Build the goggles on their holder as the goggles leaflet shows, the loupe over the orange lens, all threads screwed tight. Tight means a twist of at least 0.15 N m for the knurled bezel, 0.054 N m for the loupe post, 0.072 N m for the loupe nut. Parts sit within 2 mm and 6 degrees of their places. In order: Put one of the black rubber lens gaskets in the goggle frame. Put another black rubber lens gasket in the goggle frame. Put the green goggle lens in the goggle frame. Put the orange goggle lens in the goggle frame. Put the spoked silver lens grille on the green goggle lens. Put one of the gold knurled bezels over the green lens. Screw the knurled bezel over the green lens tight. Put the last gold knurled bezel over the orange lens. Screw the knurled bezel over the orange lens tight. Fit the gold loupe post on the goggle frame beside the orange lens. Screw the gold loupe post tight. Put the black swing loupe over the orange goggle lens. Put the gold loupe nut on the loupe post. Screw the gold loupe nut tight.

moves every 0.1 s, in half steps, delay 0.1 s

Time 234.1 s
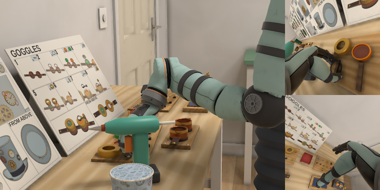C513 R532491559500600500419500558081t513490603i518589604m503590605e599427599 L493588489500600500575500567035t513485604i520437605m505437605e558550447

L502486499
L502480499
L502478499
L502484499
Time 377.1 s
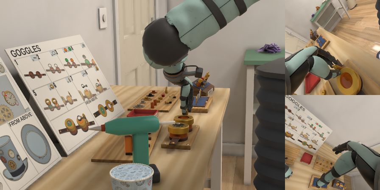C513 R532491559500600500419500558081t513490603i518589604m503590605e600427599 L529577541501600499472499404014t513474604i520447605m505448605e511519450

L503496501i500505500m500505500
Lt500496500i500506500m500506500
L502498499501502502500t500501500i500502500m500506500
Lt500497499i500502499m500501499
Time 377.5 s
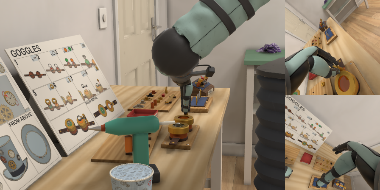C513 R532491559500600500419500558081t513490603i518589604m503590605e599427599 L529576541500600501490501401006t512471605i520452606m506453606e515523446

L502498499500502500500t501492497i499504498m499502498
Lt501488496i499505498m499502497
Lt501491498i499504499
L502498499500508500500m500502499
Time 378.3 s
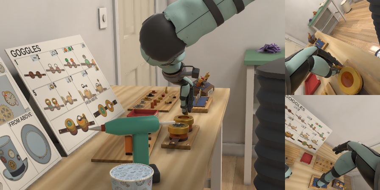C513 R532491559500600500419500558081t513490603i518589604m503590605e600427599 L528577541499600500439499421003t513469604i521452606m505454605e508515454

L503498501500608500500t500491497i498507498m500504499
L503498501500608500500i498507497
L503498501498608501500
L504498501498608501500
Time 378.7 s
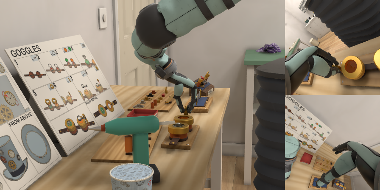C513 R532491559500600500419500558081t513490603i518589604m503590605e600427599 L528577541500600501400500491003t513469604i520452606m505454605e508512473

L504498501498608501500
L503498501499608503500
L504498501499608503500
L504498501499608503500
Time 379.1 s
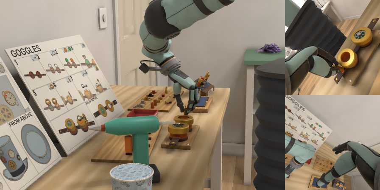C513 R532491559500600500419500558081t513490603i518589604m503590605e600427599 L529577542501600501419500559003t513469604i520452605m505454605e512510487

L502498499499608503500
L502498499499600503500t500493497i499506498m500502499
L502498499499564503500t500497499i500502499m500501499
L504498499501518502500t500501500i500499500m500499500
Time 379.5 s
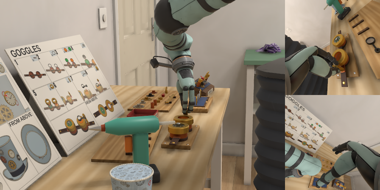C513 R532491559500600500419500558081t513490603i518589604m503590605e600427599 L529577542501600500481500598003t513469604i521452605m505454605e518508498

L502496499501460502500t500501500i500499500m500499500
L499498498501414502500t500502500i499498500m500498500
L499498498500396500500t500503500i499498500m500497500
L499498498500392500500t500503500i500497500m500497500
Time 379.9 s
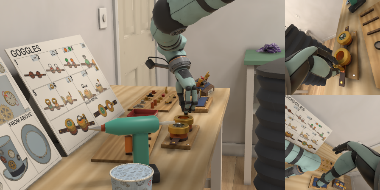C513 R532491559500600500419500558081t513490603i518589604m503590605e600427599 L529577542500600501446499584008t513471604i520450606m505452605e517508497

L501496497500390500500t500502500i500498500m500497500
L501496496502390499500m500497500
L501498496502390499500
L501498496501390497500
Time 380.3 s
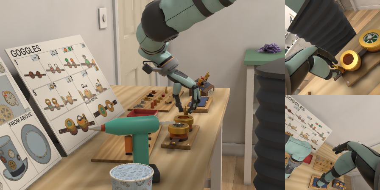C513 R532491559500600500419500558081t513490603i518589604m503590605e600427599 L529576542499600500401499516013t513474604i520447606m505448605e511511482

L501498497501390497500
L501498497502392499500
L501498497503392501500
L503496497502390499500
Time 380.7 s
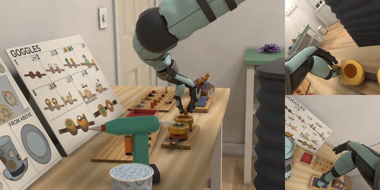C513 R532491559500600500419500558081t513490603i518589604m503590605e600427599 L528577541499600499429499429013t513474604i520447606m505448605e508514457

L506496498502392499500
L506496500504400501500t500498500i500504500m500502500
L503494501504438501500t500495500i500506500m500505500
Li500506499
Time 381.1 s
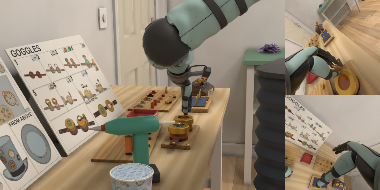C513 R532491559500600500419500558081t513490603i518589604m503590605e600427599 L529577541500600499486500401011t513473604i520449606m505449605e511519448

Lt500496500i500507499m500505500
L503498501500510500500t500501500i499502500
L504500499500548500500t500496499i499503499m500501499e475466520
L503500497501588502500t501491497i498504498m500502498
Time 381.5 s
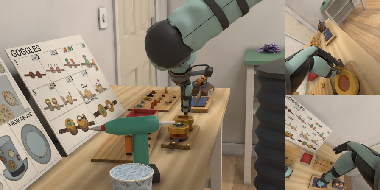C513 R532491559500600500419500558081t513490603i518589604m503590605e600427599 L529577541500600500481500402006t513472605i520453606m505453606e512520448

L500498500500604500500t501488496i499505498m500503498e472458559
L499498503500606500500
L503498501500608500500i499506498
L504496501500610500500
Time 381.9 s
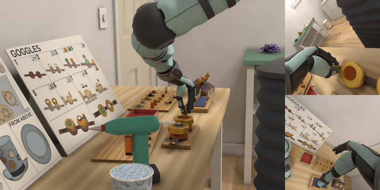C513 R532491559500600500419500558081t513490603i518589604m503590605e600427599 L528577541499600501418500443003t514469604i521453606m505453605e506512459

L505496503497610499500t499491497
L503498503498608501500
L503496501498608501500
L504496501499610503500
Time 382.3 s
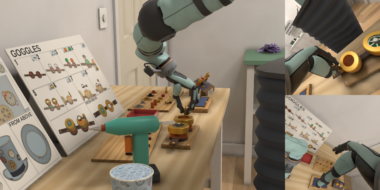C513 R532491559500600500419500558081t513490603i518589604m503590605e600427599 L528577542500600501402500521003t514469604i521453606m505453605e509510479

L504498501499610503500
L504496499499608503500
L504496499499608503500
L504498499499602503500t500493498i499504499m500502499
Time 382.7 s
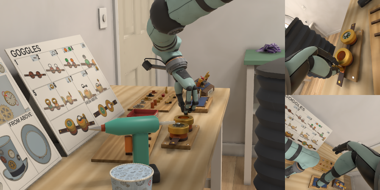C513 R532491559500600500419500558081t513490603i518589604m503590605e600427599 L529577542500600501450499586003t514469604i521453606m505453605e516507495

L502496499501566502500t500498499i499501499m500501499
L502496499500526500500t500501500i500499500m500499500
Li500499500m500499500
Lt500502500i500499500m500498500
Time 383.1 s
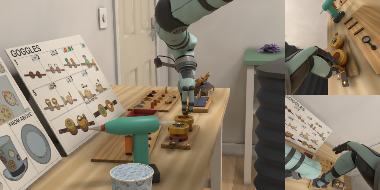C513 R532491559500600500419500558081t513490603i518589604m503590605e600427599 L529577542501600500487500599006t514470604i521451606m505452605e518507499

L502496499t500502500i500498500m500497500
Lt500503500i500498500m500497500
L501496497501492502500t500501500i500498500
L501498497500454500500
L501498497500414500500i500498500
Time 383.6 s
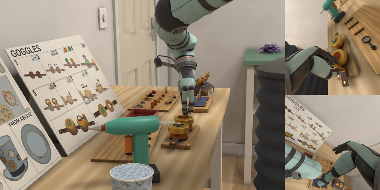C513 R532491559500600500419500558081t513490603i518589604m503590605e600427599 L529577542500600501480499598011t514473604i521449606m505449605e518507499

L499498498500396500500t499500500m500499500
L497496499502390499500t499501500i499500499
L499498498502390499500
L501498496501392497500i499500500
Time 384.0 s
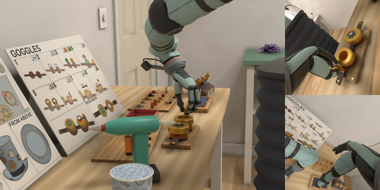C513 R532491559500600500419500558081t513490603i518589604m503590605e600427599 L529577542499600500416499554012t513473604i520448605m505448605e512509487

L501496496501390497500e468512412
L501496497502390499500
L501498497502390499500
L501498497502390499500
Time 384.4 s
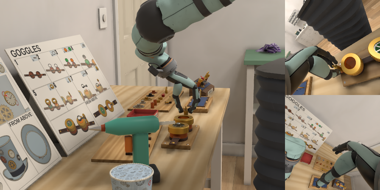C513 R532491559500600500419500558081t513490603i518589604m503590605e600427599 L529577542499600500401499484013t513474604i520447606m505448605e507511472

L501498497502392499500
L501498497502392499500
L506496498504392499500e514524439
L508496500504400499500t500498501i500504500m500502501
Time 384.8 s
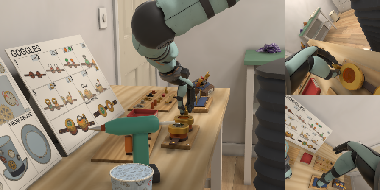C513 R532491559500600500419500558081t513490603i518589604m503590605e600427599 L528577541499600498445498416013t513474604i520447606m505448605e506511455

L504494501504438501500t500496501i500506500m500504501
Lt500495500i500506500m500505500
Lt500493500i500506500m500506500
L502498499500510500500t500498499i500501499m500506499
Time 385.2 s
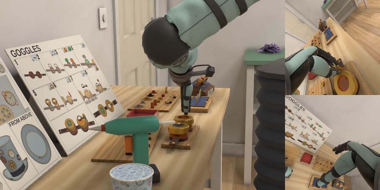C513 R532491559500600500419500558081t513490603i518589604m503590605e600427599 L529576541500600500490500401007t513471605i520451606m505451606e511518448

L504500499500550500500t500495498i499503498m500501499
L502502499498588501500t501490497i499505498m500502498e462440547
L498500501498602501500t501486495i499507498m500504497
L501498502500606500500t501488496
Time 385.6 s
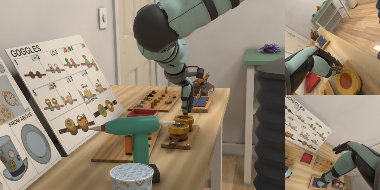C513 R532491559500600500419500558081t513490603i518589604m503590605e600427599 L528577541499600499447499415004t513469605i520452606m505453605e505509456

L503496503502608499500
L503496503499610498500m500505498
L503496503497608499500
L505496503498608501500
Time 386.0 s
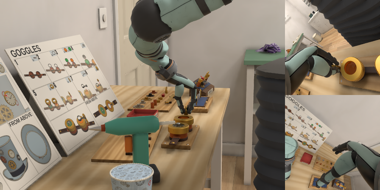C513 R532491559500600500419500558081t513490603i518589604m503590605e600427599 L528577541500600501404500471003t514468604i521453606m505453605e506509469

L504498501501608502500
L504496501501608502500
L504496501499608503500
L504498501499610503500
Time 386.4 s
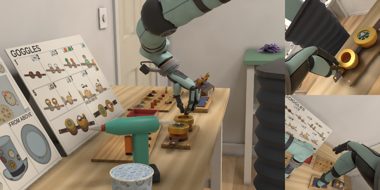C513 R532491559500600500419500558081t513490603i518589604m503590605e600427599 L529577542501600501414500550003t514468605i521453606m505453605e511507488

L504496499499610503500
L504496499499602503500t499492497i498505498m500503498
L504496499499564503500t500497499i499502499m500501499
L502496499499516503500t500501500i500499500m500499500
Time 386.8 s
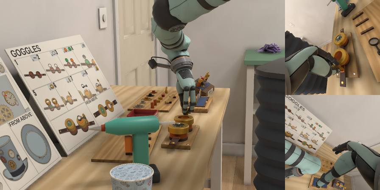C513 R532491559500600500419500558081t513490603i518589604m503590605e600427599 L529577542501600501477500597003t514469605i521453606m505453605e518506499

L502496499501460502500t500501500i500499500m500499500
L501496497500414500500t500502500i500499500m500498500
L499498498500396500500t500502500i500498500m500498500
L499498498500392500500t500504500i500496500m500496500e469504449
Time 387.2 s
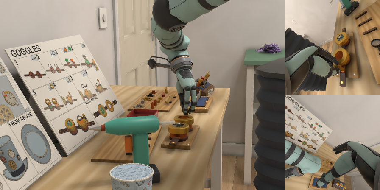C513 R532491559500600500419500558081t513490603i518589604m503590605e600427599 L529577542500600500454500589007t514471605i521451606m505451605e516506498

L499496498502390499500t500503500m500498500
L501496496502390499500
L501498496502392499500t499500500i499499499m500499500
L501498496501392497500i499500499e475510407
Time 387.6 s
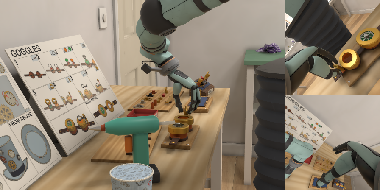C513 R532491559500600500419500558081t513490603i518589604m503590605e600427599 L529577542499600500403499526014t514474605i521447606m505448605e509508483

L501498497501390497500i499501500
L501498497502390499500
L501498497503392501500i500501500
L503498497503392501500
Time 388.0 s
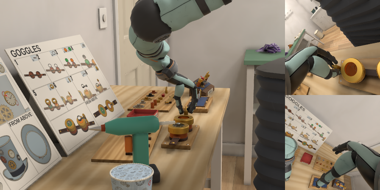C513 R532491559500600500419500558081t513490603i518589604m503590605e600427599 L528577542499600499416499446013t513474605i520447606m505447605e505509463

L506496498502394499500
L508494500504400499500t500497500i500503500m500502500
L504494501506436498500t500494500i500505500m500505500
L500496500504478501500i500506500
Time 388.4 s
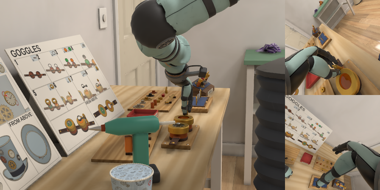C513 R532491559500600500419500558081t513490603i518589604m503590605e600427599 L529577541500600499480499402012t513473605i520448605m505448605e507512451

L502498499t500499500i500506500m500505500
L503498501501502502500t500497499i499502499m500501500
Lt500493498i499503499m500502499
Lt501488496i499504498m500503498
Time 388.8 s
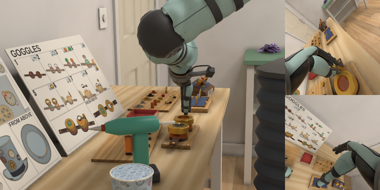C513 R532491559500600500419500558081t513490603i518589604m503590605e600427599 L529577541500600500489500401006t513471605i521453606m505452606e509515449

Lt501486496i499505498m500504498
Lt501487496
L503496501500506500500i498506498m500505498
L504498501498542501500e477464522
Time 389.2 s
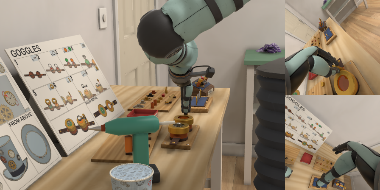C513 R532491559500600500419500558081t513490603i518589604m503590605e600427599 L529577541500600500489500401004t513469605i521453606m505452605e509515449

L504500499498580501500
L500500500498598501500e474452558
L499498503500604500500
L503498501499608498500
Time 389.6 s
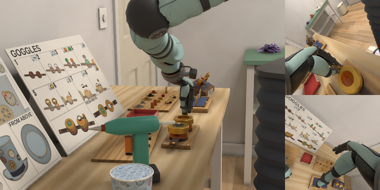C513 R532491559500600500419500558081t513490603i518589604m503590605e600427599 L528577541499600500434499425004t513469605i520453606m506452605e503506460

L503498501499610498500
L505498503499610498500
L505498503498608501500
L504498501499608503500
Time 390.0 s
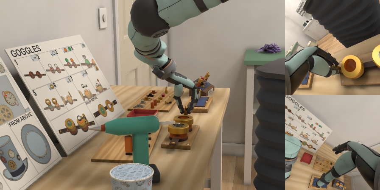C513 R532491559500600500419500558081t513490603i518589604m503590605e600427599 L528577541500600501401500487004t513469605i520453606m506452605e506507474

L504498501499608503500
L504498501499608503500
L504498501499608503500e539488572
L504498499499608503500
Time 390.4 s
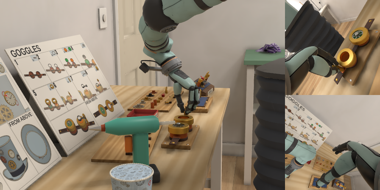C513 R532491559500600500419500558081t513490603i518589604m503590605e600427599 L529577542500600501430499571004t513469605i520452606m506453605e514505495

L504498499499606503500t500490497i499506498m499504498
L503498501499574503500t500496499i500502499m500502499
Lt500501500i500499500m500499500
L501498497500470500500
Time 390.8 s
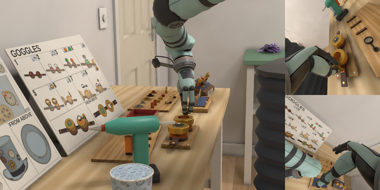C513 R532491559500600500419500558081t513490603i518589604m503590605e600427599 L529577542500600501484499599004t513469605i521452606m505452605e518504500

L501498497500420500500t500502500i499499500m500498500
L501498497500398500500t500502500i499498500m500497500
L499498498500392500500t500504500i500496500m500496500
L499496498502390499500m500498500
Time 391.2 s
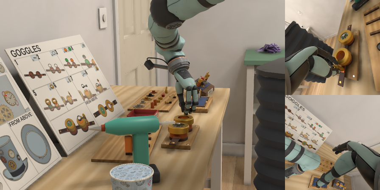C513 R532491559500600500419500558081t513490603i518589604m503590605e600427599 L529577542500600500440500580009t513471605i520450606m505450605e515505496

L501496496502390499500i500498500e461506424
L501498496501392497500
L501498497501392497500t500500499i500500499
L501496497502390499500i500501499
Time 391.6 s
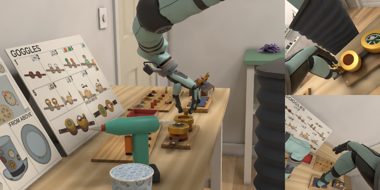C513 R532491559500600500419500558081t513490603i518589604m503590605e600427599 L529577542499600500400499510015t513475605i520447606m505448605e507506480

L501496497502390499500e480496410
L501498497502394499500
L503498497502394499500t499499500
L507496496502398499500e506520439
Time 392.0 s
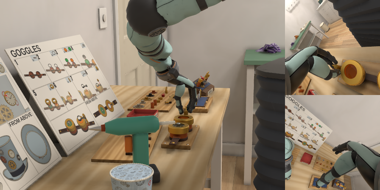C513 R532491559500600500419500558081t513490603i518589604m503590605e600427599 L528577542499600499426499433014t513474604i520447605m505448605e503505462

L510496499504402499500e532566435
L504496501504424501500t500496500i500505500m500505500
L501494502504464501500
Lt500496500i500505500m500505500
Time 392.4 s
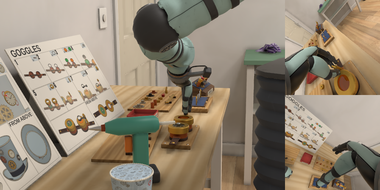C513 R532491559500600500419500558081t513490603i518589604m503590605e600427599 L529577541501600500489500401009t513472604i520450605m505450605e508514449

L502498499501502502500t500501500i500505500m500506500
L502498499499526503500t501500500i500503500m500501500
L504500499498564501500t501495498i499501499m500502498
L501500497498590501500t501490497i499502498m500503497e467436556
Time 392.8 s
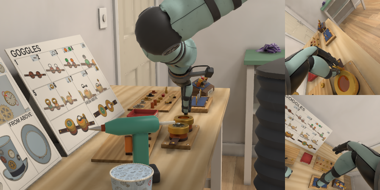C513 R532491559500600500419500558081t513490603i518589604m503590605e600427599 L529577541500600500475500403006t513472605i520453606m505453606e504508453

L498498501500598500500t500488496i499503498m500505497
L501496502500602500500t500490497i499505498
L503496501501606497500t499491497
L505496503499610498500m499505498
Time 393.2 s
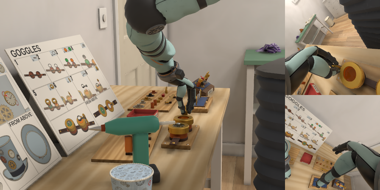C513 R532491559500600500419500558081t513490603i518589604m503590605e600427599 L528577541499600500416499446004t514469604i520452605m506453605e504505466

L505496503500610500500
L505496503500608500500
L504496501498608501500
L504496501499610503500
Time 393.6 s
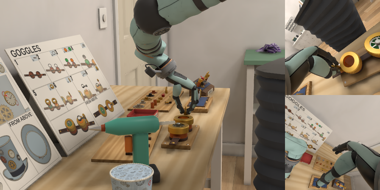C513 R532491559500600500419500558081t513490603i518589604m503590605e600427599 L528577542500600501401500515004t514469604i520452605m505453605e508506481

L504496501499610503500e540486580
L504496501499608503500
L504496501499610503500
L504496499501596502500t499495498i499504499m500502499
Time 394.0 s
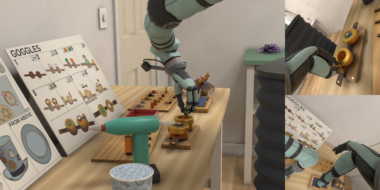C513 R532491559500600500419500558081t513490603i518589604m503590605e600427599 L529577542500600501444500583003t514469604i520452605m505454605e515504497

L502496499501556502500t500499500i500501500m500501500
L502494499499510503500t500501500i500499500m500499500
L502496499500464500500t500501500i500499500m500498500
L502496499500434500500t500502500i500498500m500498500
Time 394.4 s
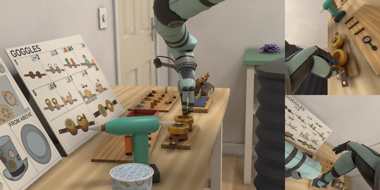C513 R532491559500600500419500558081t513490603i518589604m503590605e600427599 L529577542500600500479500598006t514471604i521451606m505452605e517504500

L499496498500424500500m500498500
L499498498500420500500
L501498497502420499500t500499500
L501496497502432499500t499497501i499505500m501504500
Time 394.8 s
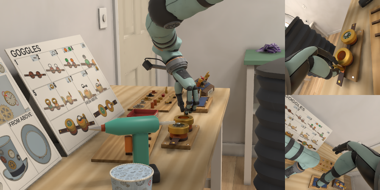C513 R532491559500600500419500558081t513490603i518589604m503590605e600427599 L529577542499600500434500575009t514472604i521449606m505450605e514504496

L501498497499464498500t499496501i499506500
Lt499496500i499507499m500505500
L502498499502502499500t500496499i499503499m500501499
Lt501492497i499503498m499502498
